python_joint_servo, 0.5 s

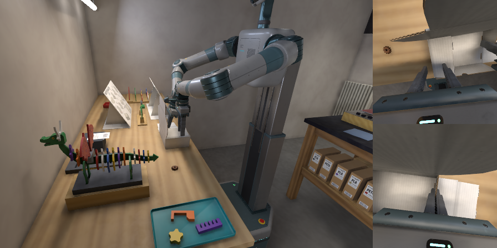R joints 63 40 -104 109 -139 67 -95, 548 -200 900, 28 -1 -96, -2 -100 0, 2. L joints 74 19 -103 105 70 -77 88, 507 21 987, 0 -1 -100, -3 -100 1, 50. Torso joints 937. Base. Camera 786 983 1478, -28 -87 -40, -96 29 4
right.servo_j([1.099, 0.701, -1.811, 1.896, -2.429, 1.161, -1.654])
right.gripper.move(0.002)
left.servo_j([1.295, 0.333, -1.790, 1.824, 1.229, -1.339, 1.534])
left.gripper.move(0.050)
torso.move(0.937)
base.move(0.000, 0.000, 0.000)

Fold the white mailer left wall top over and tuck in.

right.servo_j([1.096, 0.697, -1.814, 1.878, -2.410, 1.148, -1.669])
right.gripper.move(0.000)
left.servo_j([1.210, 0.298, -1.861, 1.793, 1.022, -1.282, 1.612])
torso.move(0.938)
